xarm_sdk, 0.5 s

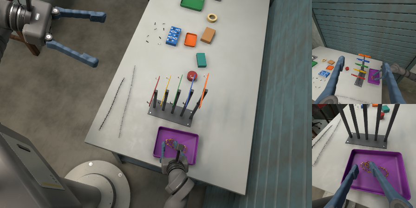R 480 -194 845, 48 53 -70, 75 -66 2, 36. L 428 95 1328, 65 -69 -32, -75 -66 -10, 124. Camera 243 -268 1781, 33 25 -91, 70 -71 6
right.set_servo_cartesian([479.7, -194.1, 844.8, 178.3, -45.6, 49.8])
right.set_gripper_position(246)
left.set_servo_cartesian([428.2, 94.6, 1327.9, -163.1, -70.2, -64.6])
left.set_gripper_position(850)

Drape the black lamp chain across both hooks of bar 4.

right.set_servo_cartesian([451.3, -144.7, 889.2, 178.8, -48.3, 55.0])
left.set_servo_cartesian([463.5, 84.3, 1246.6, -175.3, -53.2, -44.1])
